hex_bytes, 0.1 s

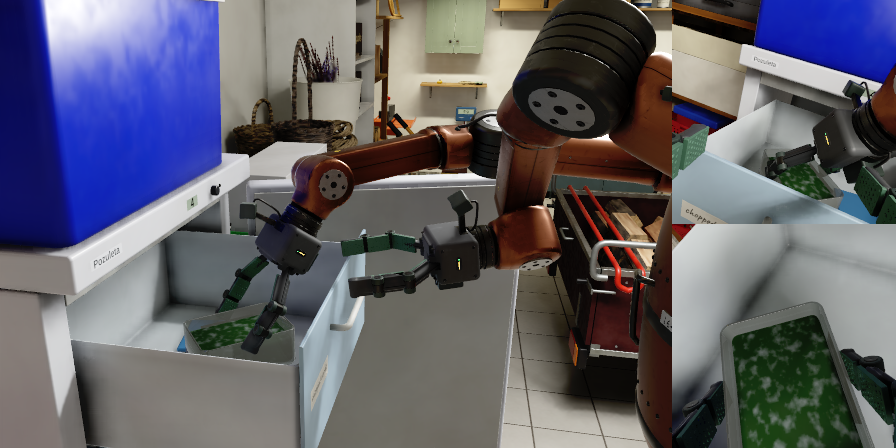R -152 450 854, -51 81 -28, -48 0 88, 109. L 14 328 806, -99 13 -6, -6 0 100, 138. Camera 573, 0 31 95, 100 0 0

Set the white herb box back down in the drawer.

78081586883D8077A2506800800800800800800000
